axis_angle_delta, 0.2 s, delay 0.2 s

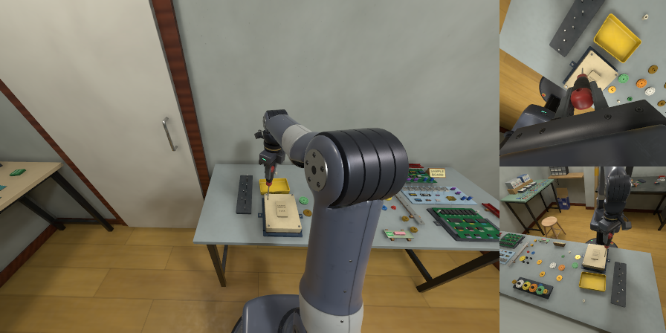R 525 79 1053, 1 0 -100, 82 -58 1, 31. Base. Camera 26 155 1504, 77 1 -64, 2 -100 0

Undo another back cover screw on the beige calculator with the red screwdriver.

position: -2.8 -0.1 -0.3; rotation: 0.01 0.00 -1.00 49.7; gripper: 2.2
base: 0.0 0.0 0.0
